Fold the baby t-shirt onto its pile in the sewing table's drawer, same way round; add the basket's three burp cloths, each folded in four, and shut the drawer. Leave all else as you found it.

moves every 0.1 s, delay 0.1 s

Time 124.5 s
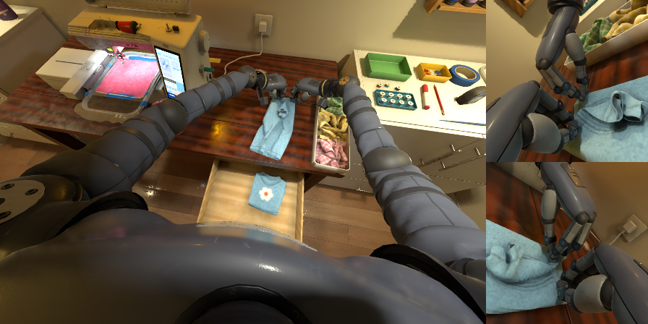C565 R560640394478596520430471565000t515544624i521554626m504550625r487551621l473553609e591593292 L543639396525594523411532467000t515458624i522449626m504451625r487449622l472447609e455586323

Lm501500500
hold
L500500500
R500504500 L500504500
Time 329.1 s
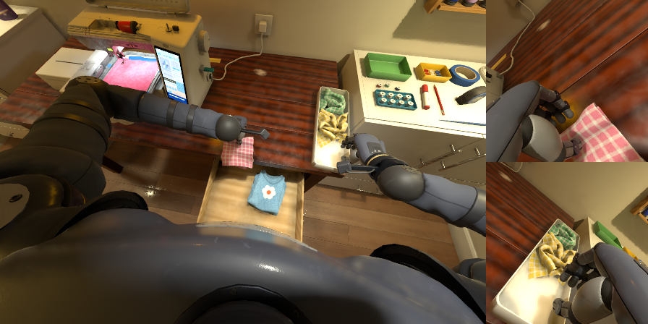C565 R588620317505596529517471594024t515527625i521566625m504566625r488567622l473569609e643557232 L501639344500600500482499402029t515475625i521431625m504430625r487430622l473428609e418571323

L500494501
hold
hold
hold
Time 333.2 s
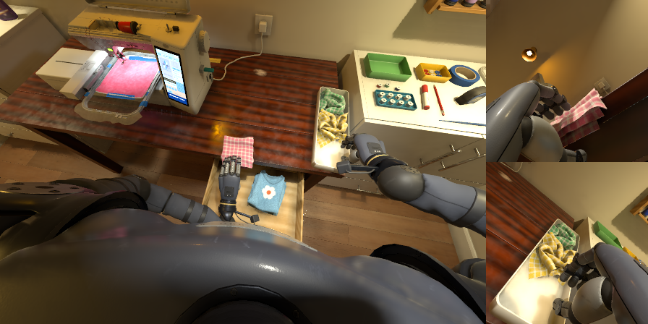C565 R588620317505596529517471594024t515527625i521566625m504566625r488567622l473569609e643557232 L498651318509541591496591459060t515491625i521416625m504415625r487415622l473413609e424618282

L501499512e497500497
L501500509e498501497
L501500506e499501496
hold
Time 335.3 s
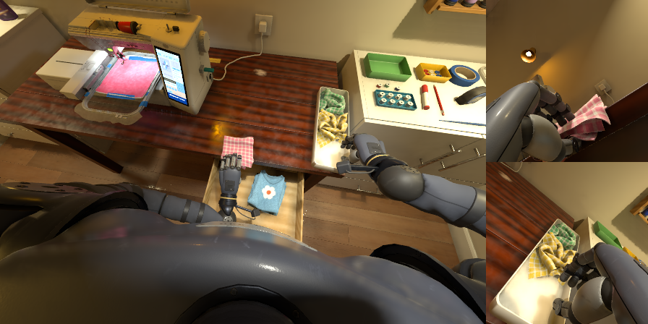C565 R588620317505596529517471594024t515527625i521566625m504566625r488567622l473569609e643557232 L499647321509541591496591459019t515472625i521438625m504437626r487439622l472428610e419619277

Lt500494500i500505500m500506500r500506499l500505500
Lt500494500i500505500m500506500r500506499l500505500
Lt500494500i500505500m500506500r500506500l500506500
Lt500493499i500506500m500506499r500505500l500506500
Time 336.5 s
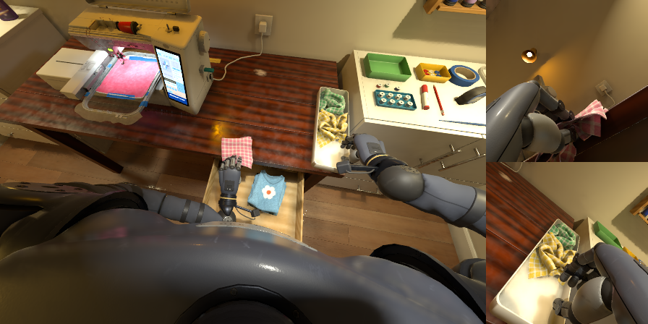C565 R588620317505596529517471594024t515527625i521566625m504566625r488567622l473569609e643557233 L498647321509541591496591460000t516461625i522446627m502448626r487453622l473451610e419618277

hold
Lt505460478m504512494
hold
hold
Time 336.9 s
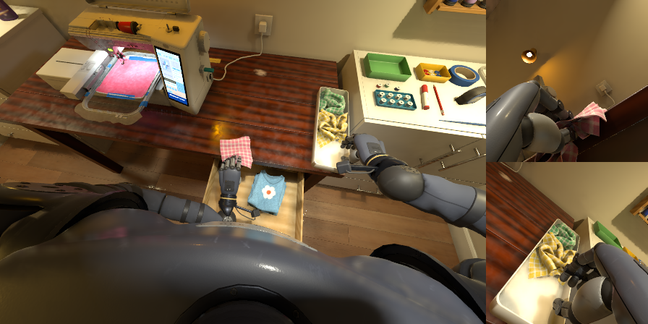C565 R588620317505596529517471594024t515527625i521566625m504566625r488567622l473569609e643557233 L498647321509541591496591460000t516460625i521445627m504448626r487453622l473452610e419619277

hold
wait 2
L500497502498500500500
L500491501495501501500
L499485500493502501500
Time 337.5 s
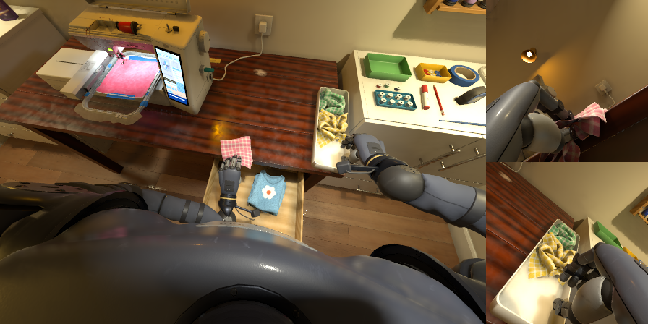C565 R588620317505596529517471594024t515527625i521566625m504566625r488567622l473569609e643557233 L498646321509542590496591458000t516460625i521446627m506448626r487453622l473452610e419618277

L499479498492502501500
L497474494490503501500
L496472491489505502500e481487505
L494472488491506502500e480486505
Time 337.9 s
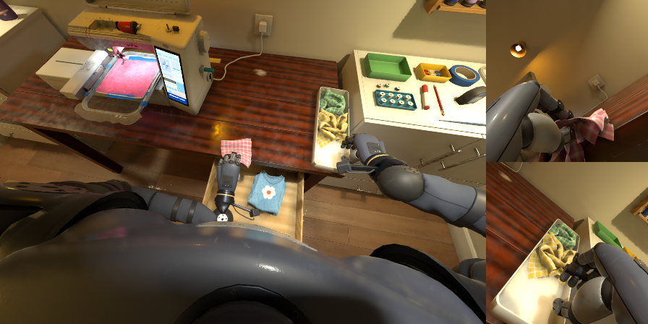C565 R588620317505596529517471594024t515527625i521566625m504566625r488567622l473569609e642557232 L498638319511554584493584447000t516460625i521446627m506448626r487453622l473452610e412615278

L493473485492506502500e481487502
L492476483491507502500e480486500
L491483483490508502500e479485500
L489500486490505502500
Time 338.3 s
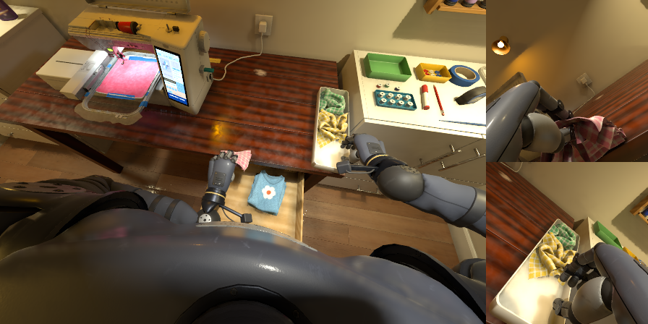C565 R588620317505596529517471594024t515527625i521566625m504566625r488567622l473569609e643557232 L495626312517566573484575436000t516460625i521446627m506448626r487453622l473452610e404609279

L489516489491501502500
L490525492492500502500
L492529495492500502500
L494531499493499502500
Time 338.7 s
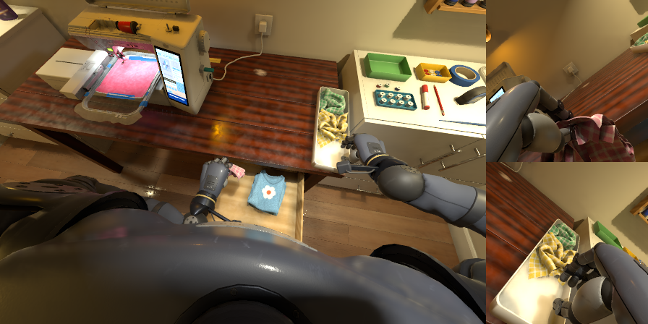C565 R588620317505596529517471594024t515527625i521566625m504566625r488567622l473569609e643557232 L491631306518576562479565427000t516460625i521446627m506448626r487453622l473452610e398605277

L495530501493497502500e502501501
L496530502492497502500e504502502
L496530503493497502500e504504500
L496530504493496502500e505505500
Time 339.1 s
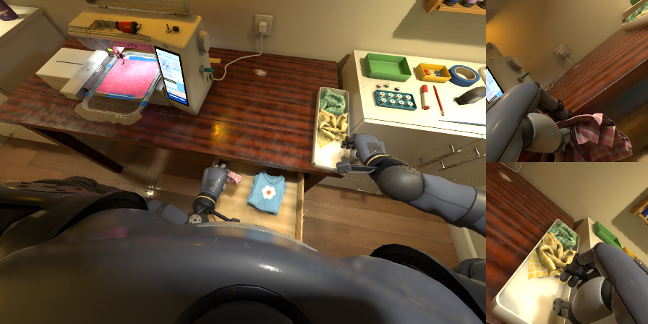C565 R588620317505596529517471594024t515527625i521566625m504566625r488567622l473569609e643557232 L488646306514583554480556419000t516460625i521446627m506448626r487453622l473452610e398605276

L497530505493496502500
L499526506494497501500
L500521505496498501500
L500515504497499501500
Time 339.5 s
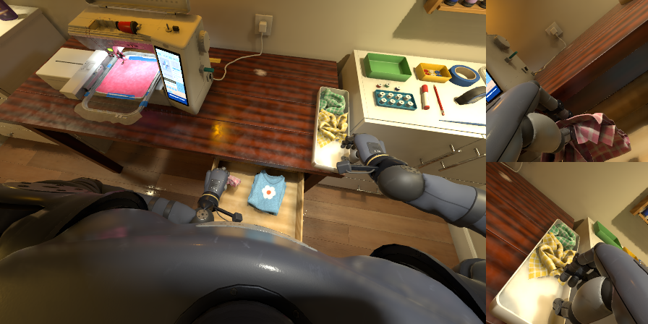C565 R588620317505596529517471594024t515527625i521566625m504566625r488567622l473569609e643557232 L487659308509588546483547413000t516460625i521446627m506448626r487453622l473452610e400607276

L500510503497499501500
L500505502
hold
hold
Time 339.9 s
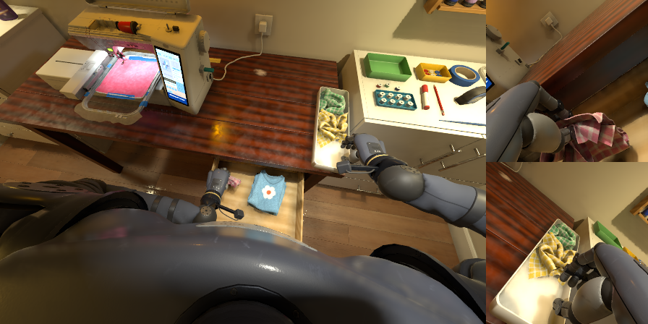C565 R588620317505596529517471594024t515527625i521566625m504566625r488567622l473569609e643557232 L487664310508590543484543411000t516460625i521446627m506448626r487453622l473452610e402608276

hold
hold
hold
hold
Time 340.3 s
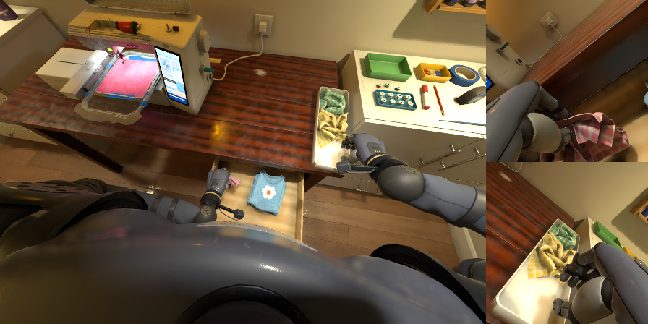C565 R588620317505596529517471594024t515527625i521566625m504566625r488567622l473569609e643557232 L487664310508590543484543411000t516460625i521446627m506448626r487453622l473452610e402608276

L501500503
L503501506
L504502509501500500500
L505503511e506501507
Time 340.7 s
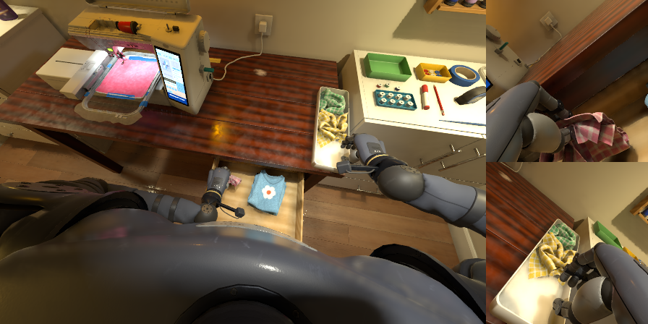C565 R588620317505596529517471594024t515527625i521566625m504566625r488567622l473569609e643557232 L488664311508590543484544411000t516460625i521446627m506448626r487453622l473452610e402608277

L507506514502500499500e508502508
L508509514503500499500
L506513508503500499500
L503516500503500499500
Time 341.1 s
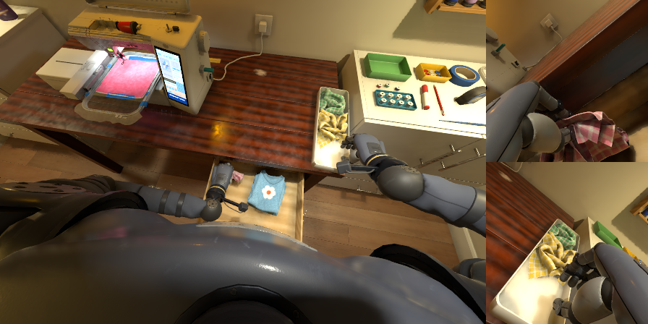C565 R588620317505596529517471594024t515527625i521566625m504566625r488567622l473569609e643557232 L490667317508588546484547413000t516460625i521446627m506448626r487453622l473452610e405610279

L499517492
L498515487502500500500
L497513484
L497512483501500500500
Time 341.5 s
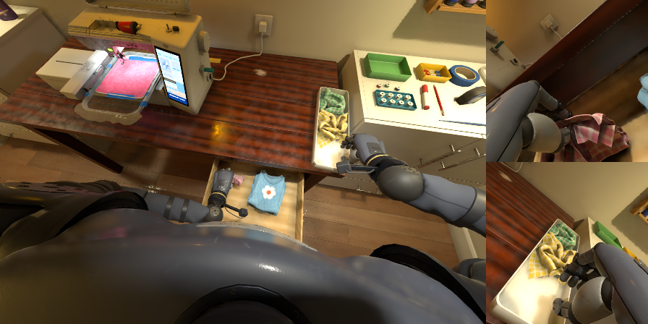C565 R588620317505596529517471594024t515527625i521566625m504566625r488567622l473569609e643557232 L490675313509587549485550415000t516460625i521446627m506448626r487453622l473452610e408613276

L496512483501500500500e503504493
L496511482501500499500e503504493
L497511482501500499500e503505491
L497511482501500500500e503505491
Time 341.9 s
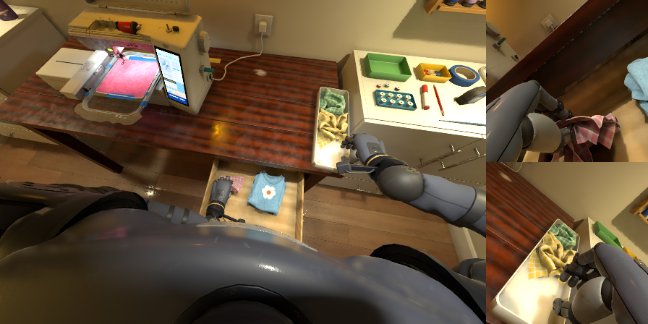C565 R588620317505596529517471594024t515527625i521566625m504566625r488567622l473569609e643557232 L489680306510586551485551416000t516460625i521446627m506448626r487453622l473452610e409615273

L497511482
L497511484
L497510486
L497508488
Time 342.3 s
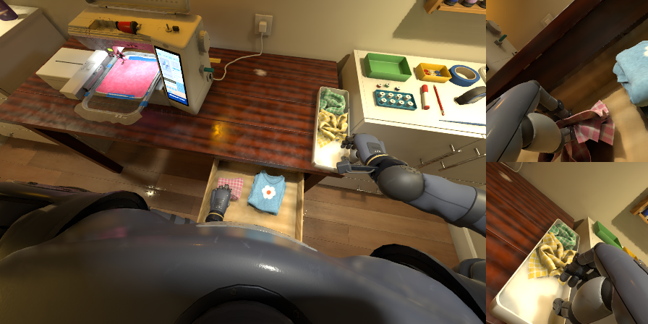C565 R588620317505596529517471594024t515527625i521566625m504566625r488567622l473569609e643557232 L487685298509585551485552416000t516460625i521446627m506448626r487453622l473452610e410617268

L498506491
L499504493
hold
L500501499
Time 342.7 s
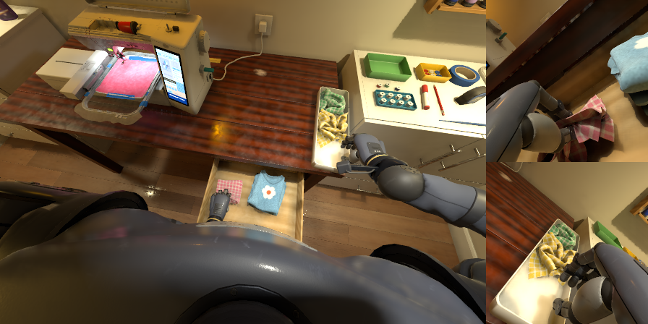C565 R588620317505596529517471594024t515527625i521566625m504566625r488567622l473569609e643557232 L487687294509585551485552416000t516460625i521446627m506448626r487453622l473452610e411618266

hold
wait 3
L500501501
L500503502
L500504503499500500500
